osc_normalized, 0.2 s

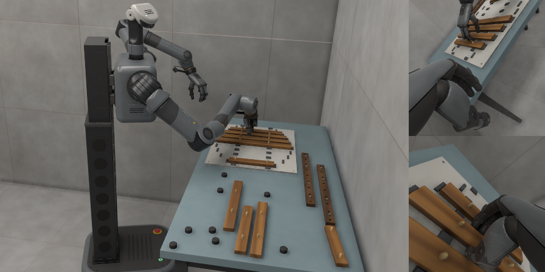R 598 83 28, 14 1 -99, 32 95 6, 33, tips 16 22 123, 26 72 124, 6 71 123, -14 43 57. L 380 403 109, -1 0 -100, -71 71 0, 40, tips 17 -18 124, 26 -75 124, 6 -75 125, -13 -40 66. Base. Camera 20 -1840 814, 17 91 -38, 99 -16 4

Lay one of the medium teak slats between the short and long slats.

[0.000, -0.001, 0.004, 0.000, 0.000, 0.000, 0.03, -0.001, -0.010, -0.001, 0.000, 0.000, 0.000, 0.000, 0.012, 0.002, 0.000, 0.000, 0.000, 0.000, 0.000, 0.000, 0.000, 0.000, 0.000, 0.17, 0.000, 0.000, 0.000, 0.000, 0.000, 0.000, 0.000, 0.000, 0.000, 0.000, 0.000, 0.000, 0.000, 0.000, 0.000]
